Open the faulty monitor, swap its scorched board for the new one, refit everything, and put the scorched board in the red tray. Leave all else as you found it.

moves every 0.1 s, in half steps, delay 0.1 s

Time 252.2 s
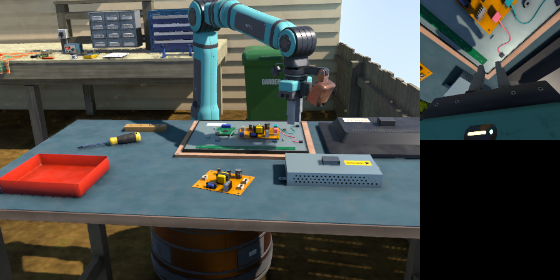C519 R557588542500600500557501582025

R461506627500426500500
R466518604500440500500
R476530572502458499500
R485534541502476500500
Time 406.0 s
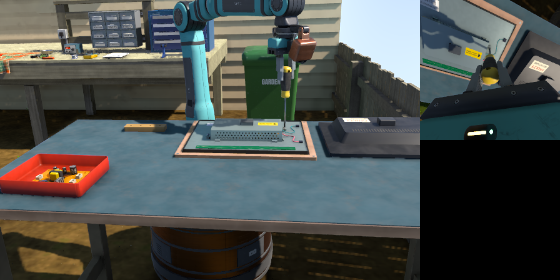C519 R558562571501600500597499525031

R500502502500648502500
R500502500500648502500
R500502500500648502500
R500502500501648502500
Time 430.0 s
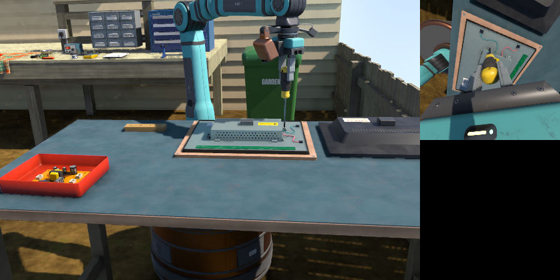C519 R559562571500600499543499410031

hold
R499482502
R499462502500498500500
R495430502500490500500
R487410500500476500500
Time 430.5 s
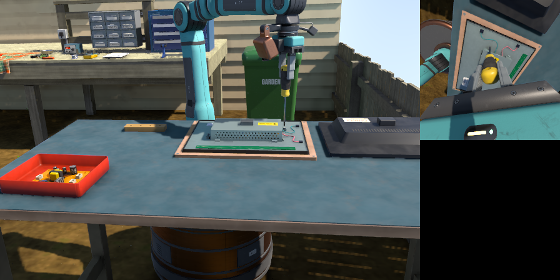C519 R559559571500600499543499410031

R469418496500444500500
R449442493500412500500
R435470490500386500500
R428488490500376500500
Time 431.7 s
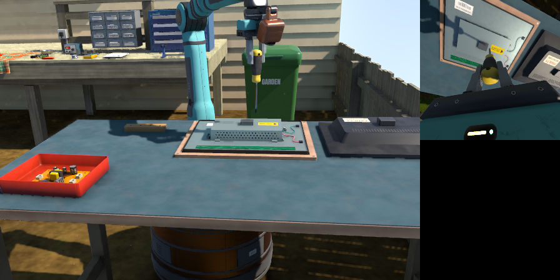C519 R531548565501600500581499558031

R428500489500368500500
R426500488500368500500
R425500488500370500500
R427500489498370501500
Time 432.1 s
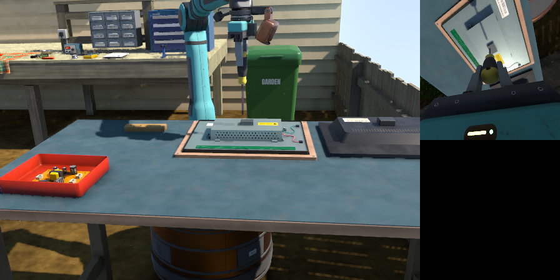C519 R519548563501600501523499597031

R428500488498368500500
R428500489500368502500
R427500488500368502500
R427502487499370502500
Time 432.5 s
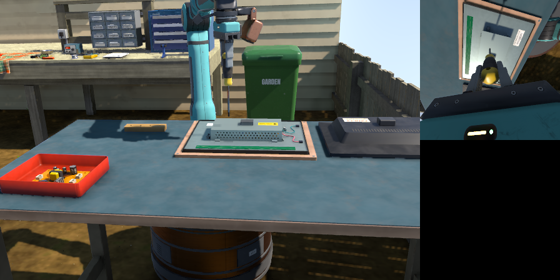C519 R508548561500600500453500588031

R428502486500370500500
R433512489501380501500
R450534492501406502500
R467552497501436502500
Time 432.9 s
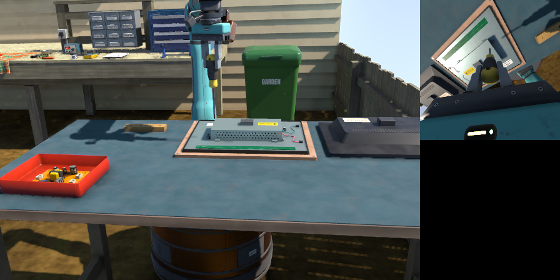C519 R497550559500600500408500538031

R483556500
R492544502
hold
R498510502498498500500
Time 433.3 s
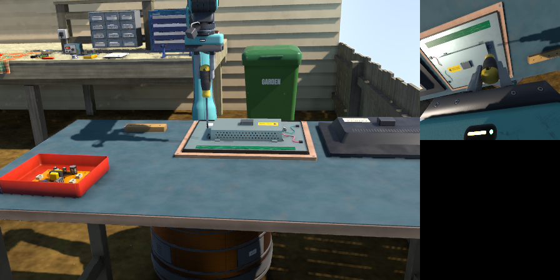C519 R494558558499600501402499519031

hold
hold
hold
R502504500
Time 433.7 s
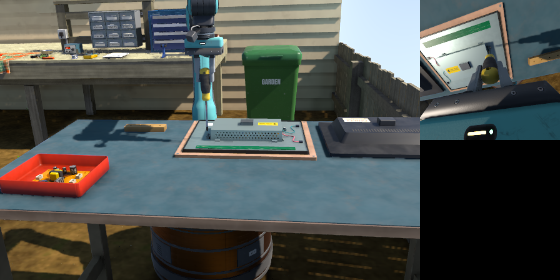C519 R494559558499600500402499518031

R502510500502500500500
R502514502
R502512502
R500510502
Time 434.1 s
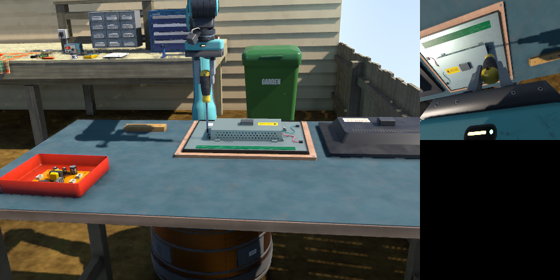C519 R494561558499600501402499518031

R500508502500508500500
R498506502500546500500
R498506502500592500500
R499504502500628500500
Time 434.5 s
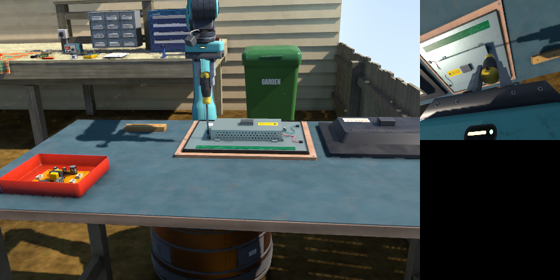C519 R494562558500600501407500537031

R499504503500644500500
R498504504500650500500
R498504504500652500500
R499504504500652500500
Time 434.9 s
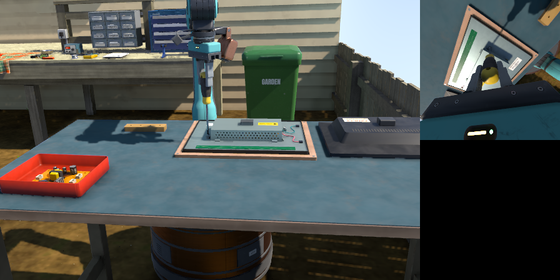C519 R494562558500600501461499592031

R500504504500652500500
R501504504500652500500
R502504504498654500500
R503504503498654500500
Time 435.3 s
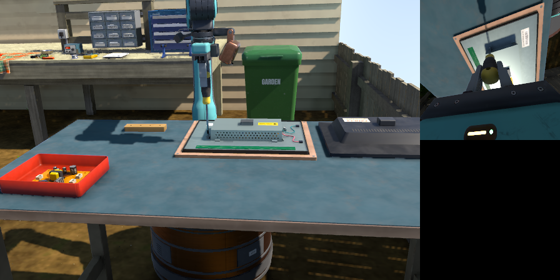C519 R494562559501600501542499591031

R502504504498654501500
R502504503498652501500
R501504501499652501500
R502504501499652502500
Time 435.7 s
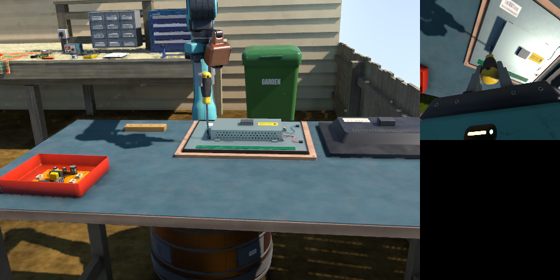C519 R494562559501600500595499531031

R502504501499654502500
R502504500500654502500
R502504502500654502500
R503504501499654503500
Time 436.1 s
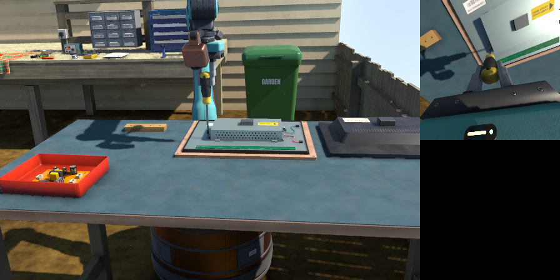C519 R494562559501600500587499450031

R501504502498654501500
R500504500499652501500
R500504500500652500500
R499504497502652501500
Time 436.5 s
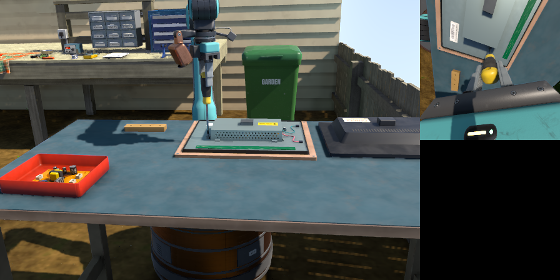C519 R494562559500600499521499402031

R500504498502654500500
R500504500500654502500
R498504500500654502500
R498504501500652500500
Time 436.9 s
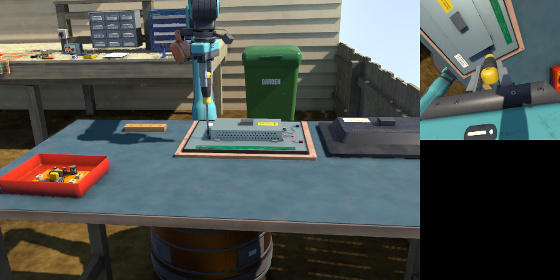C519 R494562558499600500442499419031

R497504500500646500500
R497504500500606500500
R499504502500562500500
hold
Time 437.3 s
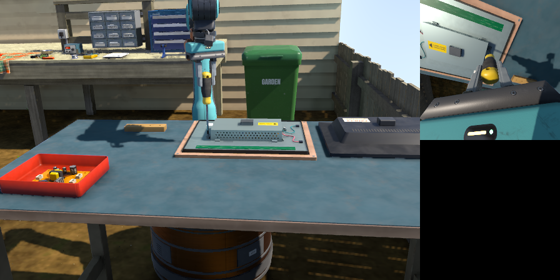C519 R494562558500600500405500469031

hold
hold
hold
R499496502502494501500
R499488502500480500500
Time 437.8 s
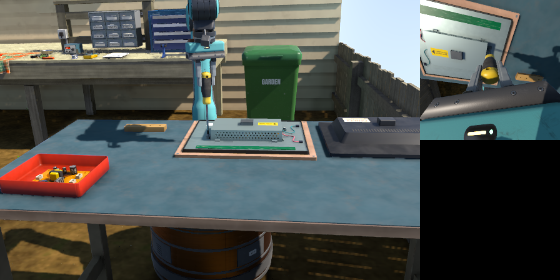C519 R494562558500600500404500473031

R501486502500442500500
R501488503500404500500
R501492503500374500500
R501496503500362500500
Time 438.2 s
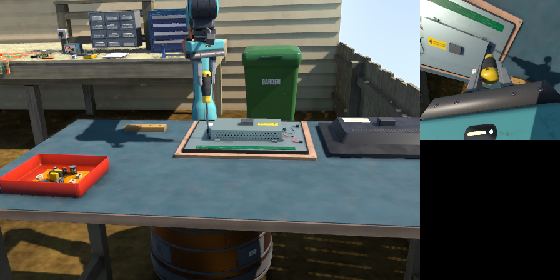C519 R494561558500600500418500443031

R502498504500358500500
R501498504498356501500
R500498504498356501500
R499498504498356501500
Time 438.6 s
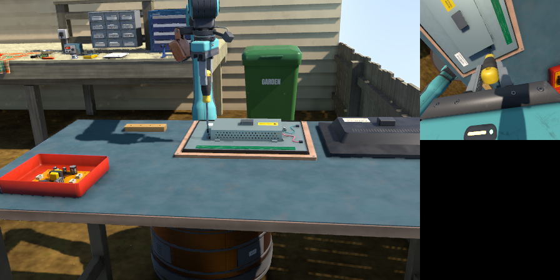C519 R494561558499600500481500402031

R500498504500356500500
R500498504500356500500
R499498504500354500500
R498498503500354500500
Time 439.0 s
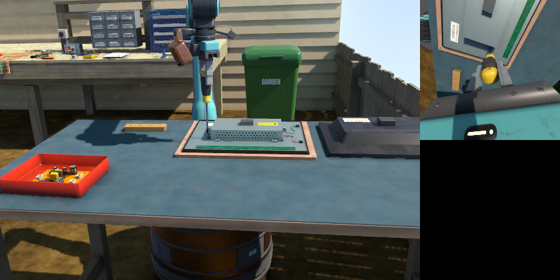C519 R494561559500600500557500418031

R497496503498354499500
R498496504499356498500
R499498503500356500500
R499498502500354500500
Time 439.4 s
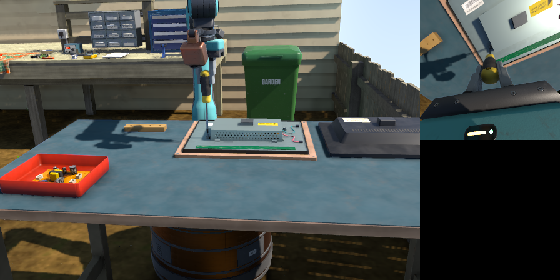C519 R494561559500600499599499483031

R498498500500354500500
R498498502500354500500
R497498501500356500500
R499498502500356500500
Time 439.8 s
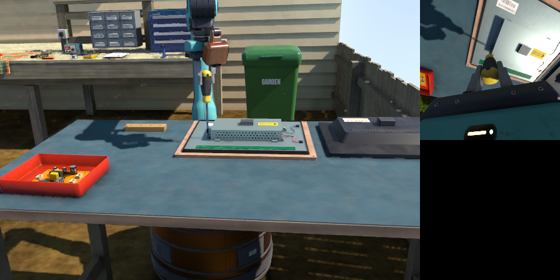C519 R494561559501600500581500559031

R500498500500356500500
R500498500502354499500
R500498500502354499500
R500498500500362500500
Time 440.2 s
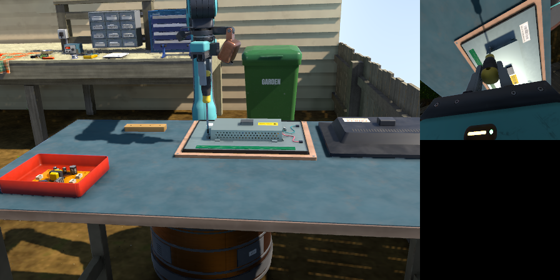C519 R494561559501600500515500599031

R500504500500406500500
R500508502500464500500
R499510502500534500500
R499506502500588500500
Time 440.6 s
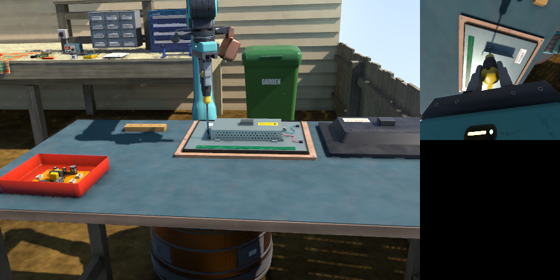C519 R494562558500600501468500595031

R499502504500622500500
R499502504500638500500
R500502504500644500500
R501502504500646500500
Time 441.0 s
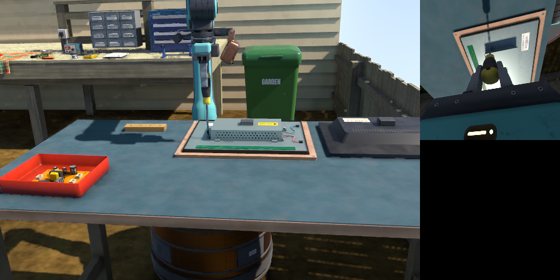C519 R494562559501600501530499595031

R502502504500648500500
R502502503498648501500
R503502503499648501500
R503502502499646502500
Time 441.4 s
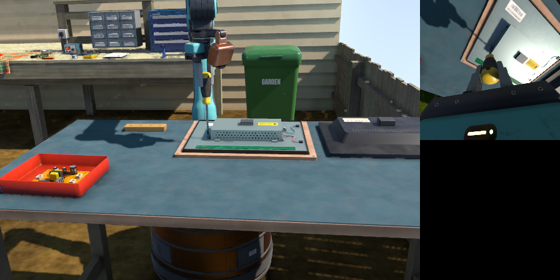C519 R494562559501600500589499545031

R502502501499646502500
R502502502500646500500
R502502502500648500500
R502502501500648500500
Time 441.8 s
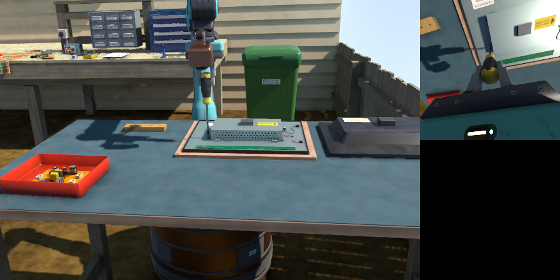C519 R494562559501600500595499468031

R503502501501648502500
R502502499501646502500
R500502500500646500500
R500502500500646500500
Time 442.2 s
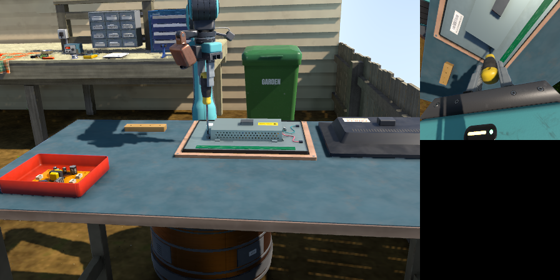C519 R494562559500600500543500410031

R500502500499648502500
R500502500500648502500
R500502500500648500500
R498502500500646500500
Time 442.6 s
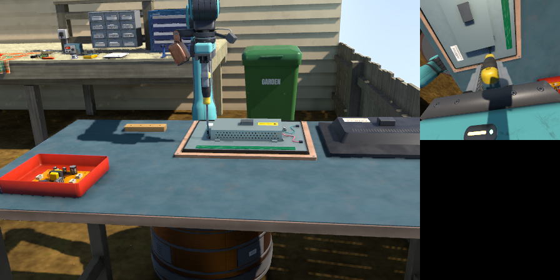C519 R495562558499600500465499406031

R497502499500646500500
R497502500500640500500
R497502500500604500500
hold
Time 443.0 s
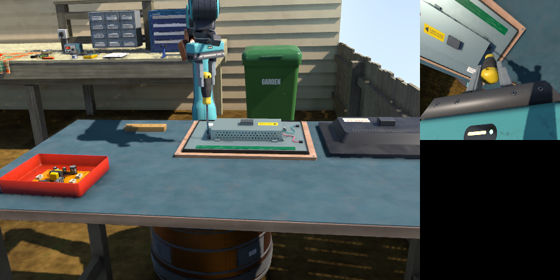C519 R494562558499600500410500457031

R499502502500526500500
hold
hold
hold
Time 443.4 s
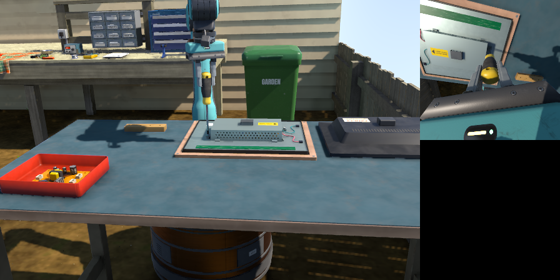C519 R494562558500600500404500473031

R499494502500494500500
R499488502500480500500
R499486502500442500500
R501488503500404500500
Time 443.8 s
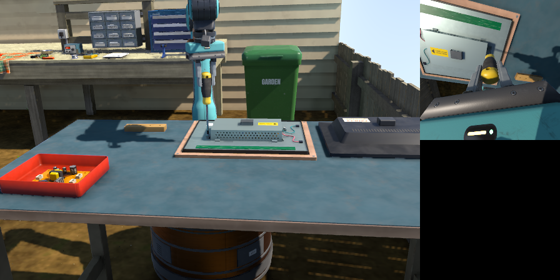C519 R494562558500600500405500468031

R501494503500374500500
R502496504500362500500
R502498504500356500500
R501498504498356501500
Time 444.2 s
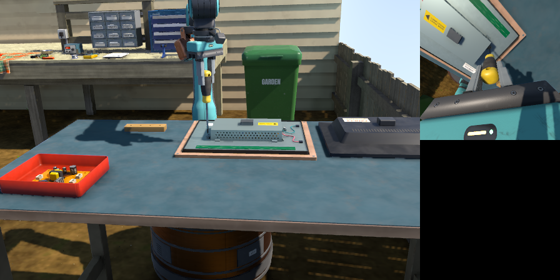C519 R494561558500600500445500417031

R500498504498356501500
R499498504498356501500
R498498504500354500500
R500498504500354500500
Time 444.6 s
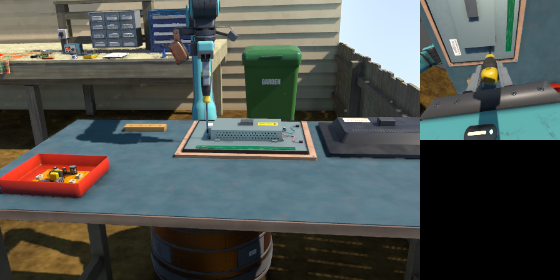C519 R494561559499600499521500402031

R499498504500354500500
R500496504500356500500
R499496504500356500500
R498498504500356500500
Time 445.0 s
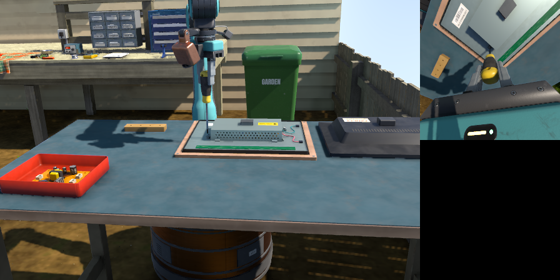C519 R494561559500600499584500446031

R496498502499354498500
R496498501499354498500
R498498502500354498500
R498498502500356500500
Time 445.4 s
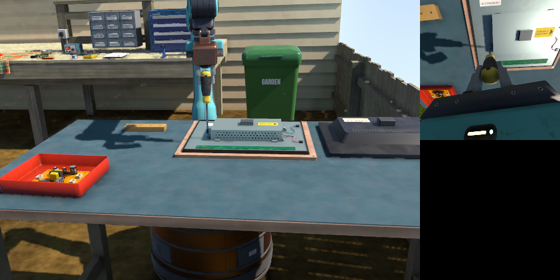C519 R494561559501600499597500523031

R499498502500356500500
R500498500500356500500
R500498500500354500500
R500498500500354500500
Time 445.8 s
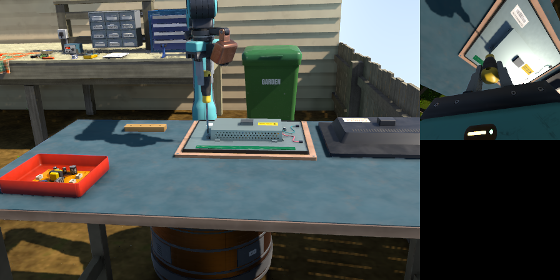C519 R494561559501600500552500585031

R498498501500354500500
R500498500500364500500
R500504500500406500500
R500508500502462500500
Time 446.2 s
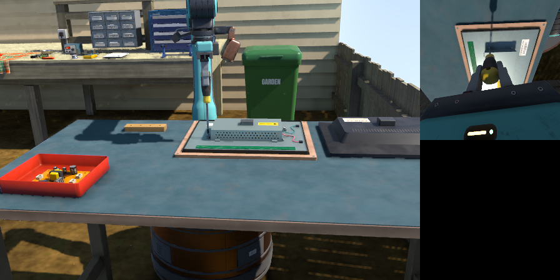C519 R494561558501600500477500597031

R499510502502534501500
R499506504500588500500
R501502504500624500500
R501502504500638500500
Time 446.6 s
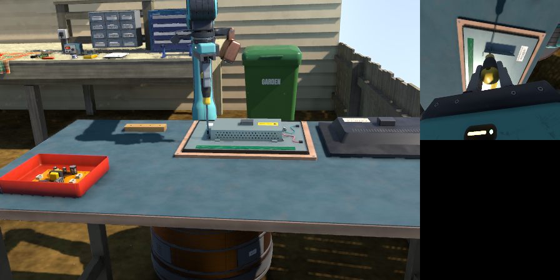C519 R494562558501600501493499600031

R502502504500644500500
R501502504500646500500
R502502504498646501500
R502502503498646501500
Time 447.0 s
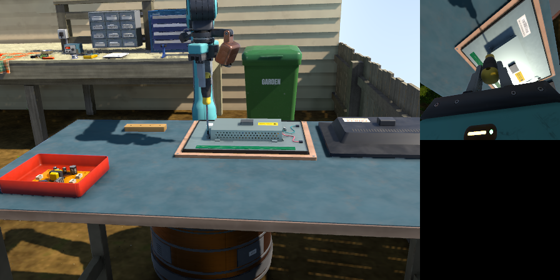C519 R494562559501600500565499576031

R503502503500648500500
R501502503500648500500
R501502503500648500500
R502502502500646502500
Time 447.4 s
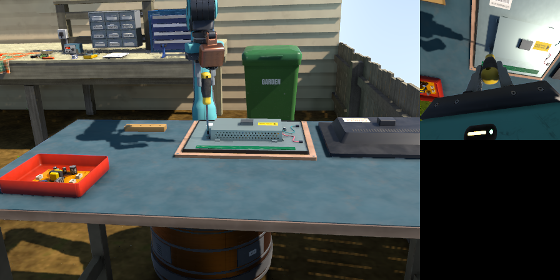C519 R494562559501600500600499507031

R502502502500646502500
R502502501500646502500
R502502499500648500500
R502502499500648500500
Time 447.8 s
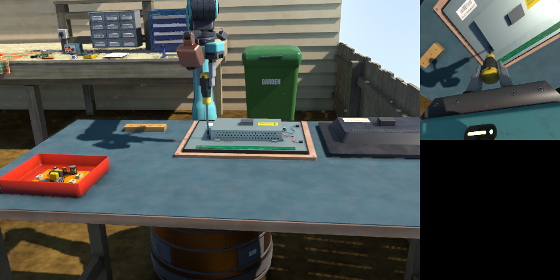C519 R494562559500600499575499434031

R500502500500648500500
R500502500499646502500
R500502500499646502500
R500502500500646502500
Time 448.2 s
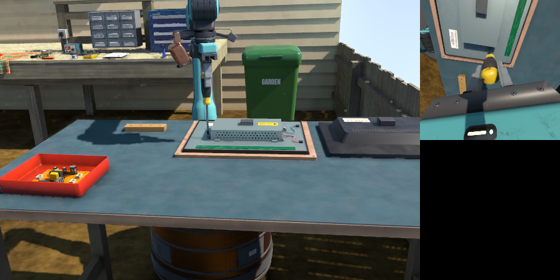C519 R494562559500600500505500400031

R500502500500648500500
R498502500500648500500
R498502501500648500500
R497502500500640500500
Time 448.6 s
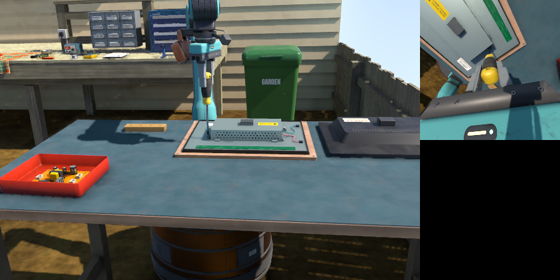C519 R494562558499600500432499427031

R497502500500602500500
R499502502500560500500
R499502502
hold
